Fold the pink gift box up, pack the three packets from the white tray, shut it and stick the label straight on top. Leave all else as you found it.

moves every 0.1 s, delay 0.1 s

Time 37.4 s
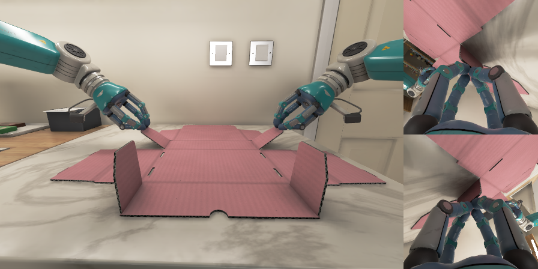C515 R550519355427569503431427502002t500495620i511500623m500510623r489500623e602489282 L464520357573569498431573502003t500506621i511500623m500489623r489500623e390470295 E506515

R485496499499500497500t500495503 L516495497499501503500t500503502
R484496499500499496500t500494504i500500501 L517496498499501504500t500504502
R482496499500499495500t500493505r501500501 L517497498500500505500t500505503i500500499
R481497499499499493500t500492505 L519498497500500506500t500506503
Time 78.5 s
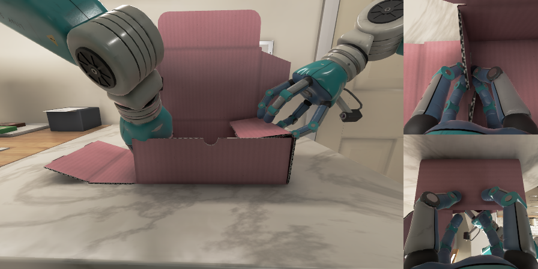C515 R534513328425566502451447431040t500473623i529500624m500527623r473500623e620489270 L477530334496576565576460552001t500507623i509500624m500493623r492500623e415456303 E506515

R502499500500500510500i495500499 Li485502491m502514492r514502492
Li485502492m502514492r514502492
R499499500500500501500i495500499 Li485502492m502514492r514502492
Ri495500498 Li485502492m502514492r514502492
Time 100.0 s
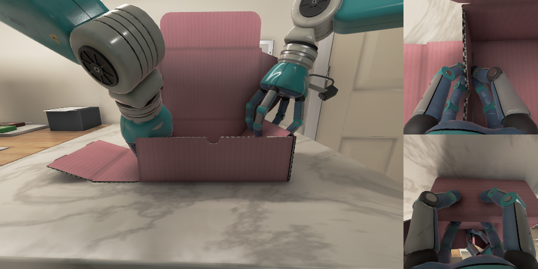C515 R533518334466594500435477428043t500472624i527500623m500528623r473500623e602471283 L477529335495576565575460552000t500507623i508500624m500493623r492500623e415456303 E506515

R503492497499500518500t500508497m500493498 Li479501486r518501489
R502493498500500518500t500505498i493500498r506500498 Li479501486r518501489
R502495499500500518500t500502500i496500499m500499500r502500500 Li479501485m501520486r518501488
R502495499499500518500t500501500i498500499m500501500r499500500 Li478501485r518501488
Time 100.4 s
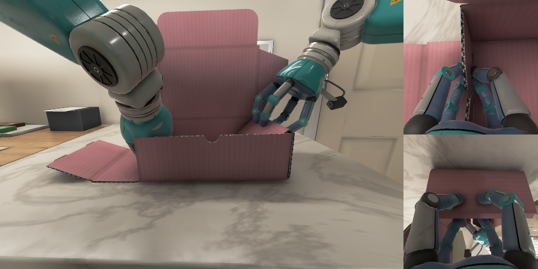C515 R534515333443582499444459428034t500476622i524500622m500523622r478500622e610478278 L476529335495576565575460552000t500506623i509500624m500493623r492500623e414456303 E506515

R502496499499500518500t500500501i499500500 Li478501485r518501488
R502497500499500518500m500502500r499500500 Li478501486r518501489
R502499500499500518500t500500499i501500500r499500500 Li478501486r518501489
R502500500500500518500t500502499i499500500r501500500 Li478501486r518501489
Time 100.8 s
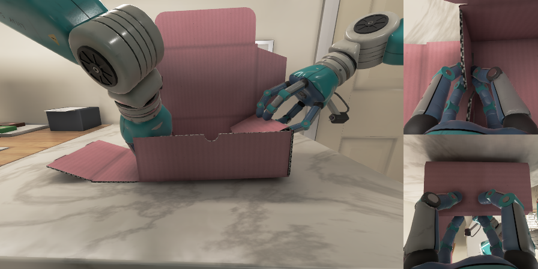C515 R535513333421561497459443429038t500474624i523500622m500525622r476500623e616490273 L476529335495576565575460552000t500506623i509500624m500493623r492500623e414456303 E506515

R502500499500500518500t500501499i502500500r499500500 Li478501485r518501488
R502500499499501517500 Li478501485r518501488
R500500499499500510500t500499500i503500501m500501501r497500501 Li478501485r518501488
Li478501485r518501488
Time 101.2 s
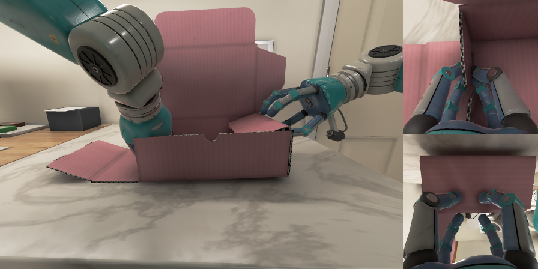C515 R536513333409541498473435429039t500474623i525500622m500526622r475500623e617498270 L476529335495576565575460552000t500506623i509500624m500493623r492500623e414456303 E506515

Li478501486r518501489
R499499499500500500500 Li478501486r518501489
R499500499t500501501i501500500 Li478501486r518501489
R498505499 Li478501485r518501488
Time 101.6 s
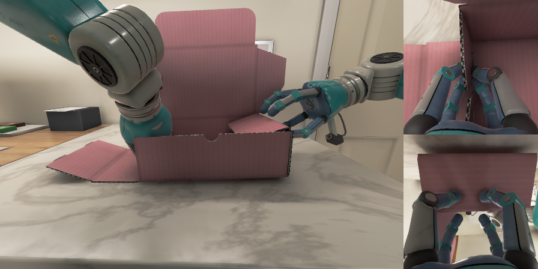C515 R536513333408538498475434429041t500472623i526500623m500527623r473500623e617499269 L476529335495576565575460552000t500506623i509500624m500493623r492500623e414456303 E506515

R498510499 Li478501485r518501488
R498511499500499499500t500502500 Li478501485r518501489
R497510499500499498500 Li479501485r518501489
R496509498 Li479501485r518501489
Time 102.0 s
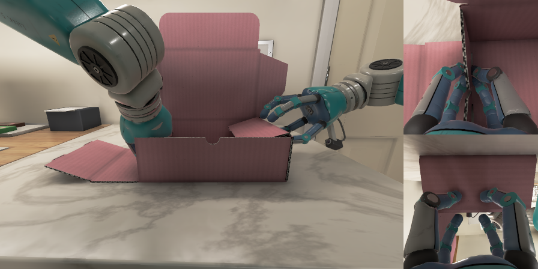C515 R536517333408539498474434429039t500475623i527500623m500527623r473500623e616501269 L476529335495576565575460552000t500507623i509500624m500493623r492500623e414456303 E506515

R496508498500499498500t500499500 Li479501486r518501489
R496510498499499497500r501500499 Li479501486r518501489
R496511498499499497500t500498500r502500499 Li479501486r518501489
Rt500497501m500497499r503500499 Li479501486r518501489
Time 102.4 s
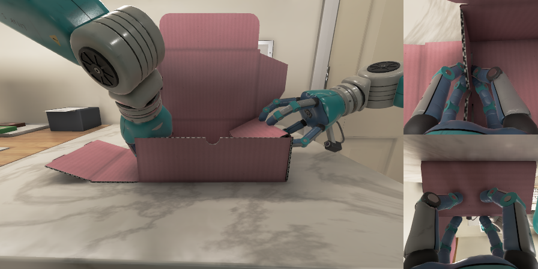C515 R536518333408540499473435429040t500476622i527500623m500529624r471500623e616501269 L476529335495576565575460552000t500507623i509500623m500493623r492500623e415456303 E506515

Rt500496501m500496499r504500499 Li479501486r518501489
Rt500496502m500495499r505500499 Li479501486r518501489
Lt500486491i479501486r518501489
Rt500495502i501500501m500494499r506500499 Li479501486r518501489
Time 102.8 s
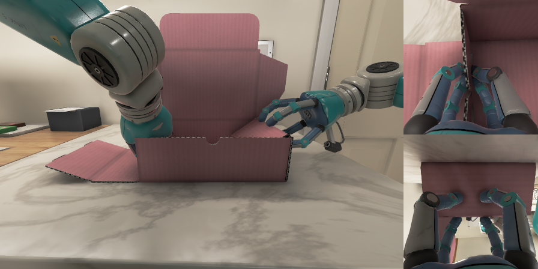C515 R536518333408540498473436429041t500475622i526500623m500530623r470500623e616501269 L476529335495576565575460552000t500507623i509500623m500493623r492500623e415456303 E506515

R496510498499499497500m500493499r507500499 Li479501486r518502489
R496512498499499494500t500494502 Li479501486r518502489
R496515498499499491500t500494503m500492499r508500499 Li479502486r518502489
R497517498499499491500m500492498 Li479502486r518502489
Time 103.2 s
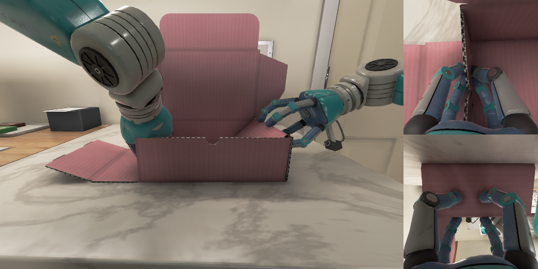C515 R536518333410544498470437428043t500473623i526500623m500530624r470500624e616500270 L476529335495576565575460552000t500507623i509500623m500493623r492500623e415456303 E506515

R497518498499500492500m500491498r509500498 Li479502486r518502489
Rt500497501i502500501m500490497 Li479502486r518502489
Rm500488497r511500497 Li479502486r518502489
R499512498499499498500t500499500i503500502m500487496r512500496 Li479502486r518502489
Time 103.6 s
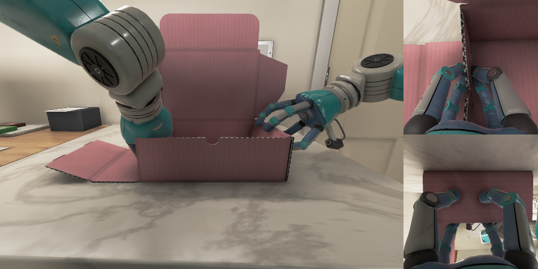C515 R535520333414551499465439429047t500471624i526500622m500532624r469500624e616497271 L476529335495576565575460552000t500507623i509500623m500493623r492500623e415456303 E506515

Rt500500499m500486496r513500496 Li479502486r518502489
Rt500501500i503500503m500485496r513500496 Li479502486r518502489
Ri504500503m500484496r514500496 Li479502486r518502489
R499511498500500498500t500502500m500484495 Li479502486r518502489
R497510498500500492500m500483494r515500495 Li479502486r518502489
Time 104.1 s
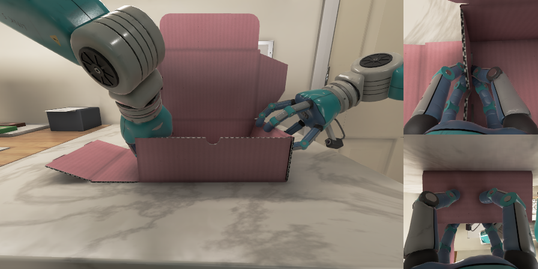C515 R535520333414551498466439428047t500471624i525500622m500531624r470500624e616497271 L476529335495576565575460552000t500507623i509500623m500493623r492500623e415456303 E506515

R496508498500500486500t500503499m500482494 Li479502486r518502489
R496507498500500483500i505500503m500482494r515500495 Li479502486r518502489
R497505498500500483500t500503499 Li479502486r518502489
R498505498500500483500i505500503 Li479502486r518502489
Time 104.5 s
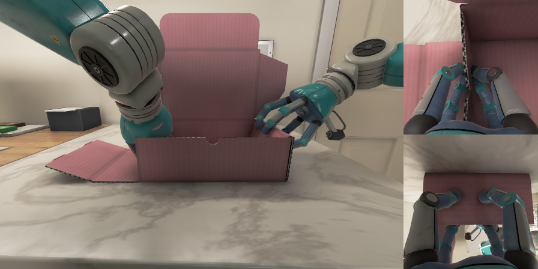C515 R535520333424565498456446428040t500473623i526500623m500526623r475500623e615490274 L476529335495576565575460552000t500507623i509500623m500493623r492500623e415456303 E506515

R499505499500500483500r508500497 Li479502486r518502489
R500505499500500483500i498500499m500491497r506500498 Li479502486r518502489
R501504499501500483500i496500498m500493498r503500499 Li479502486r518502489
R501504499501500483500m500495499r501500500 Li479502486r518502489
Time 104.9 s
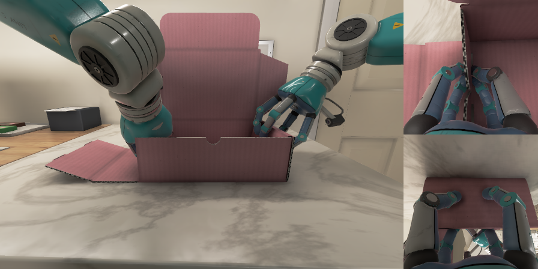C515 R534522333444583498443460428032t500474623i530500625m500519621r481500621e610479279 L476529335495576565575460552000t500507623i508500623m500493623r492500623e415456303 E506515

R501505500500500483500m500497499r499500500 Li479502486r518502489
R501504500500500482500m500499500r498500501 Li479502486r518502489
R501502500501500481500m500501500r497500501 Li479502486r518502489
R500502500501500480500t500499500m500502500r496500501 Li479502486r518502489
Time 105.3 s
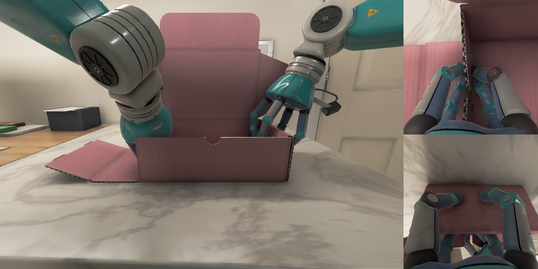C515 R533523332466594499435476428032t500474623i527500624m500520621r479500621e602472283 L476529335495576565575460552000t500507623i508500623m500493623r492500623e415456303 E506515

R499502500501500481500m500502500r495500501 Li479502486r518502489
R498501500501500481500m500502501 Li479502486r518502489
R498500500502500482500m500502501r497500501 Li479502487r518502489
R499500499501500489500m500502501 Li479502487r518502489
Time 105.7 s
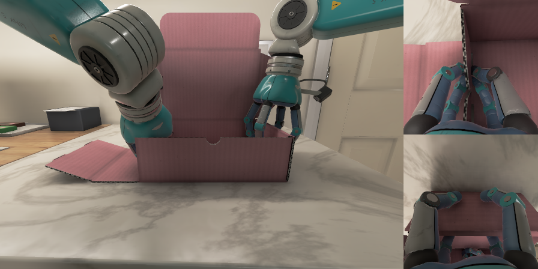C515 R533524333491600499431493428036t500474623i527500624m500523622r475500622e593468287 L476529335495576565575460552000t500507623i508500623m500493623r492500623e415456303 E506515

Rm500502501 Li479502487r518502489
R501499500m500502501 Li479502486r518502489
Rm500502501 Li479502486r518502489
Li479502486r518502489
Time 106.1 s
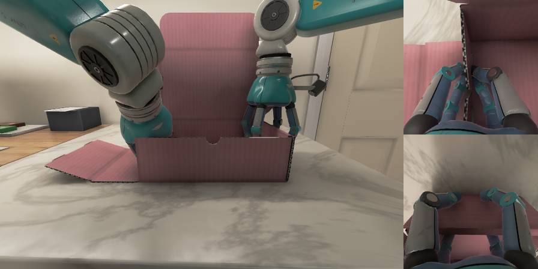C515 R534524333501600500431500428039t500473623i527500624m500526623r474500623e589466288 L476529335495576565575460552000t500507623i509500624m500493623r492500623e415456303 E506515

Rm500501500 Li479502486r518502489
Rm500501500 Li479502486r518502489
Li479502486r518502489
Li479502486r518502489
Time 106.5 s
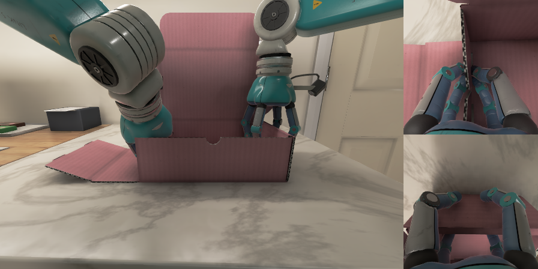C515 R533524333500600500431500428040t500473623i527500624m500527623r474500623e589466288 L476529335495576565575460552000t500507623i509500624m500493623r492500623e415456303 E506515

Li479502486r518502489
Li479502486r518502489
Li479502486r518502489
Li479502486r518502489
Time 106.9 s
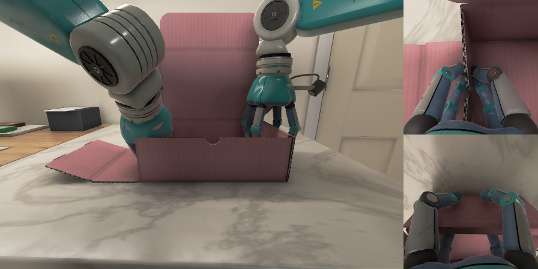C515 R533524333500600500431500428040t500473623i527500624m500527623r474500623e589466288 L476529335495576565575460552000t500507623i508500624m500493623r492500623e415456303 E506515

Li479502486r518502489
Rm500499500 Li479502486r518502489
Li479502486r518502489
Li479502487r518502489
Li479502487r518502489
Li479502486r518502489
Li479502486r518502489
Li479502486r518502489
Li479502487r518502489
Li479502487r518502489
Li479502487r518502489
Li479502486r518502489
Rm500499499 Li479502486r518502489
Li479502486r518502489
Li479502487r518502489
Li479502487r518502489
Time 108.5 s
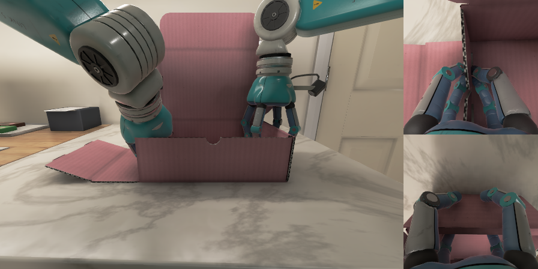C515 R533524333500600500431500428040t500473623i527500624m500527623r474500623e589466288 L476529335495576565575460552000t500507623i508500624m500493623r492500623e415456303 E506515

Rt500505500i494500499m500501500r505500500 Li479502487r518502489
Rt500512500i487500499r512500500 Li479502486r518502489
R500500499t500512500i487500500r504500500 Li479502486r518502489
Rt500500499i497500499m500496499r504500498 Li480502486r518502489
R499500499t500505495i491500493m500484494r513500492 Li480502487r518502489
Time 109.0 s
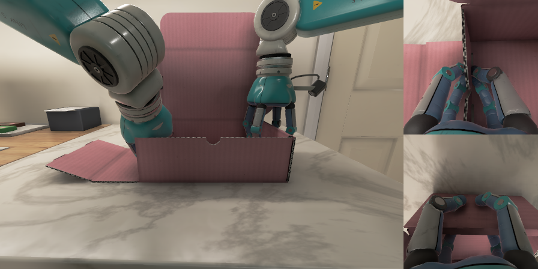C515 R534525333501600500431500428032t500482623i517500623m500527623r478500623e589466288 L476529335495576565575460552000t500507623i508500624m500493623r492500623e415456303 E506515

R499501499t500513490i481500486m500473487r525500485 Li480502487r518502489
R499501500t500512492i483500489m500480490r520500489 Li480502487r518502489
R499501500t500511494i484500491m500488495r514500493 Li480502487r518502489
Rt500510494i482499489m500489495r513499493 Li480502487r518502489
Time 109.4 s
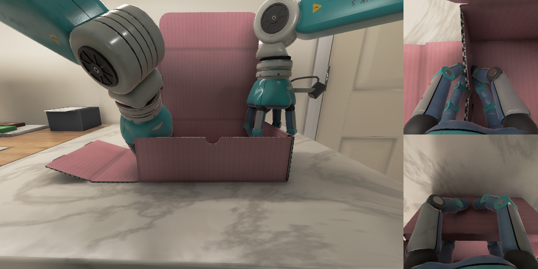C515 R534525333501600500431500428013t500486619i513500619m500513617r488500618e589467288 L476529335495576565575460552000t500506623i508500624m500493623r492500623e415456303 E506515

R499500499t500513493i480499487m500486493r516499492 Li480502487r518502489
Rt500513492i478499485m501485491r517499490 Li480502487r518502489
Rt500513492i478499485m501485491r517499490 Li480502487r518502489
Ri478499485m501485491r517499490 Li480502487r518502489
Ri478498485m501485491r517498490 Li480502487r518502489
Ri478498485m501485491r516498490 Li480502487r518502489
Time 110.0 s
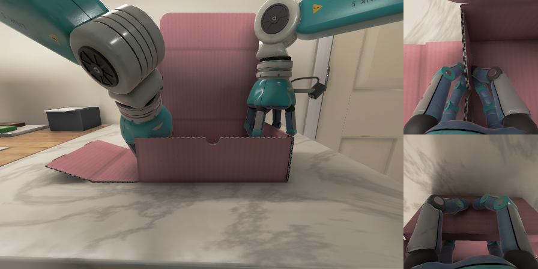C515 R534526333500600500431500428013t500486619i513500619m500513618r488500619e589467288 L476529335495576565575460552000t500507623i508500624m500493623r492500623e415456303 E506515

Rt500510494i482498489m502487493r513498493 Li480502487m499520487r518502489
Rt500507496i486497492m502492496r508497496 Li480502487m499520487r518502489
Rt500504498i490497495m502496498r504497499 Li480502487m499520487r518503489
R499502499500500498500t500503499i492497496m502499499r501497500 Li480503487r518503489
R498503499500500496500t500502499i494497497m502501500r499497500 Li480503487r518503489
R498505499500500495500i496497498m502502501r498496501 Li480503487r518503489
R498507499500500495500t500502499i496497498m502503501r497496501 Li480503487r518503489
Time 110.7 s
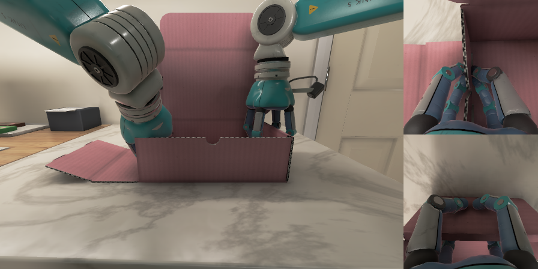C515 R534526333505600500431504428015t500486619i513500619m500515618r486500619e587466288 L476529335495576565575460552000t500507623i508500624m500493623r492500623e415456303 E506515

R498507499500500495500t500501499i497496498m502502501r498496501 Li480503487r518503489
R497506499500500496500i497496499m502501500r500496500 Li480503487m499520487r518503489
R497505499500500497500t500504499i494496499m502496499r505496499 Lt500485491i480503487m499520487r518503489
R497504499500500498500t500506499i492496498m502493498r507496498 Li480503487m499520487r518503489
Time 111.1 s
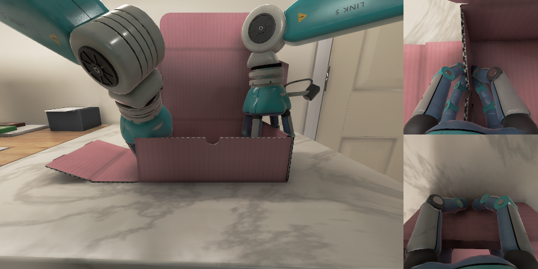C515 R534528333511599500431508428017t500486619i513500618m500516619r485500620e585467289 L476529335495576565575460552000t500506623i508500624m500493623r492500623e415456303 E506515

Rt500506498i491496496m502492497r507496497 Li480503487m499520486r518503489
Rt500503499i494496497m502495498r505496498 Li480503487m499520486r518503489
R498502499500499500500t501500500i498496499m502499500r501496500 Li480503487m499520486r518503489
Rt500498501i501496501m502502501r498497501 Li480503487m499520486r518503489
Ri501498501m501502501r498498501 Li480503487m499520486r518503489
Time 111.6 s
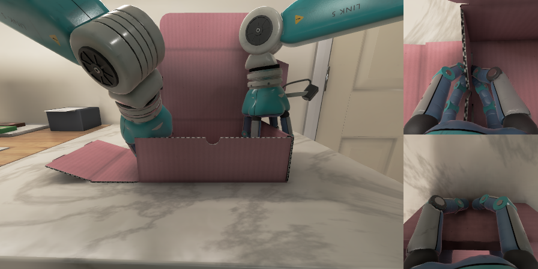C515 R534529333512599501431509428015t500487620i512500619m500515619r486500620e584467289 L476529335495576565575460552000t500506623i508500624m500493623r492500623e415456303 E506515

R498499499500500501500t500501500i500499500m501500500r500499500 Li480503487m499520486r518503489
R498496499500500502500t500501499 Li480503487m499520486r518503489
R499496499500500502500t500500499i501500499m500501499r499500499 Lt500485490i480503487m499520486r518503489
R499497500500500503500t500498499m500502499r498500499 Li480503487m499520486r518503489
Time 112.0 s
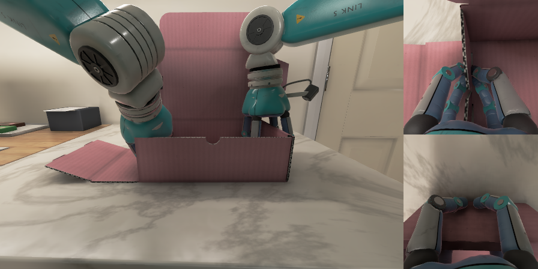C515 R534528333511599501431508428018t500485621i514500620m500516620r485500621e585467289 L476529335495576565575460552000t500506623i508500624m500493623r492500623e415456303 E506515

R499497500500500504500m500502500r498500500 Li480503487m499520486r518503489
R500497499500500504500i500500499m500501500 Li480503487m499520487r518503489
Rm500498500 Li480503487m499520487r518503489
Rt500501500m500498500 Li480503487m499520486r518503489
